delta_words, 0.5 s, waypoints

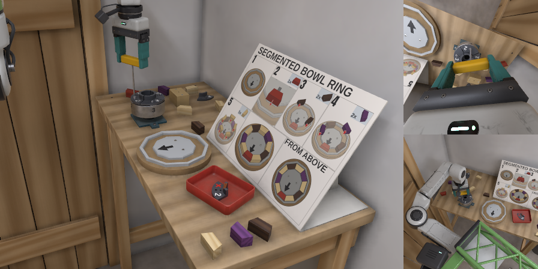R -186 332 1037, 0 100 0, -83 0 56, 75. Base. Camera 527, 2 48 88, 100 -4 0

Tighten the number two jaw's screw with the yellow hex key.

R right 1 ccw 64 close 10 B500500500
